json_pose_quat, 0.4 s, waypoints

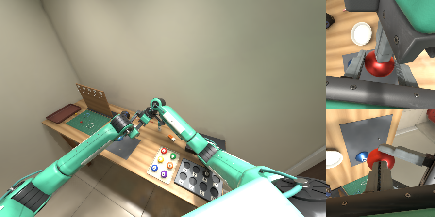R 637 -41 957, 0 68 -73, -81 43 40, 2. L 635 -25 946, 48 -22 -85, -84 -41 -37, 54. Camera 137 -29 1506, 73 -26 -63, -34 -94 0
{"right": {"position": [0.637, -0.041, 0.957], "rotation": [0.166, -0.424, 0.829, 0.325], "gripper": 0.002}, "left": {"position": [0.635, -0.025, 0.946], "rotation": [0.047, -0.794, 0.542, -0.270], "gripper": 0.054}}

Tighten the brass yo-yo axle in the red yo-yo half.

{"right": {"rotation": [0.164, -0.423, 0.829, 0.326], "gripper": 0.018}, "left": {"gripper": 0.045}}
